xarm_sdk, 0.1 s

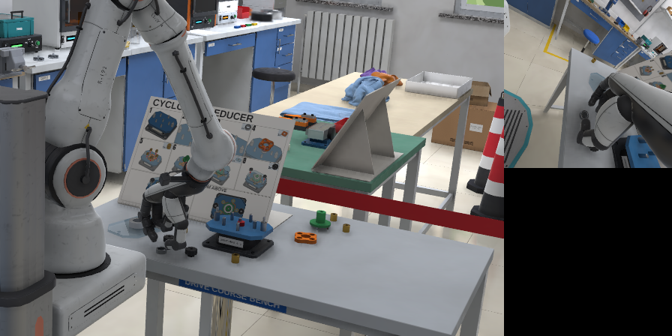R 407 -19 865, 0 0 -100, 43 90 0, 21, tips 23 37 154, 24 96 156, 8 62 105, -14 57 93, -31 56 84. Base. Camera -1169 -852 1565, 89 36 -27, 39 -92 7
arm.set_servo_cartesian([407.0, -19.5, 865.1, 179.9, -0.2, 154.6])
arm.set_gripper_position(130)
arm.move_thumb(23.5, 36.8, 154.4)
arm.move_index(23.8, 96.4, 156.3)
arm.move_middle(8.5, 61.7, 104.9)
arm.move_ring(-14.0, 56.8, 93.4)
arm.move_little(-30.6, 55.8, 84.2)
base.move(0.0, 0.0, 0.0)

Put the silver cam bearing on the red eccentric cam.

arm.set_servo_cartesian([406.1, -19.3, 850.6, 179.9, -0.3, 154.6])
arm.set_gripper_position(128)
arm.move_thumb(23.3, 37.1, 154.4)
arm.move_index(23.6, 96.2, 156.2)
arm.move_middle(8.4, 61.7, 105.1)
arm.move_ring(-14.1, 57.3, 93.2)
arm.move_little(-30.4, 55.9, 84.0)
base.move(-0.1, 0.1, 0.0)
